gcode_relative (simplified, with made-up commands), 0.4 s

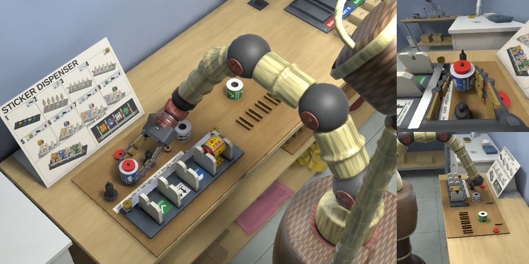R 658 176 63, 7 90 -42, 100 -7 0, 56. Base. Camera -102 821 1492, 38 -49 -79, -80 -60 -1

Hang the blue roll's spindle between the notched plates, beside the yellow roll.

G91 G1 X-7.0 Y-4.0 Z84.3 A-3.0 B0.4 C0.2 S46.8
